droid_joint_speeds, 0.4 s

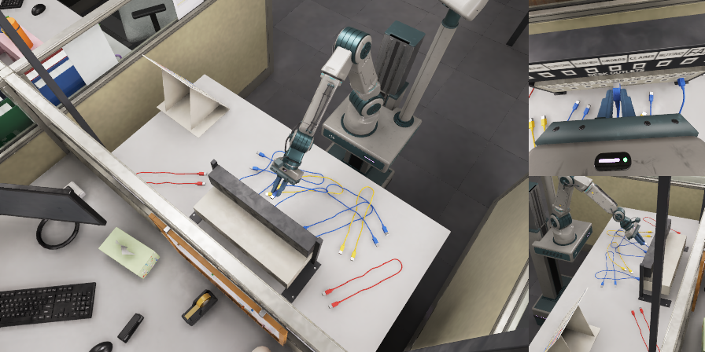R joints 27 17 26 118 -30 8 25, 620 -37 200, 64 0 -77, -1 -100 -1, 13. Torso joints 498. Base. Camera 1088 348 1431, -35 -33 -88, -63 77 -4

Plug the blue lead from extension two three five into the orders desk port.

[-0.03, 0.04, -0.03, -0.04, -0.02, 0.00, 0.01, 1.00, 0.000, 0.000, 0.000, 0.000]
